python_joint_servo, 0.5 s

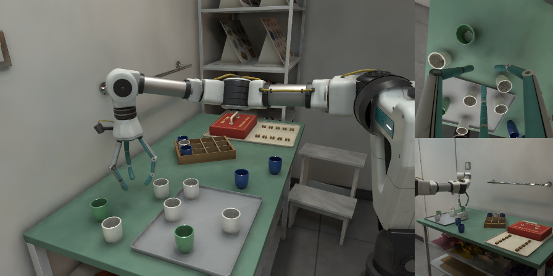R joints 90 18 -68 54 -107 103 -37, 704 -76 101, 0 0 -100, -34 -94 0, 57, tips 0 -35 199, 30 18 200, -30 17 199. Torso joints 267. Base. Camera 295 627 548, 23 -90 -37, -97 -24 -3
arm.servo_j([1.573, 0.316, -1.184, 0.951, -1.870, 1.793, -0.644])
arm.gripper.move(0.057)
arm.move_thumb(0.000, -0.035, 0.199)
arm.move_index(0.030, 0.018, 0.200)
arm.move_middle(-0.030, 0.017, 0.199)
torso.move(0.267)
base.move(0.000, 0.000, 0.000)

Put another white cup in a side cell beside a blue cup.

arm.servo_j([1.592, 0.038, -1.178, 0.737, -1.928, 1.757, -0.577])
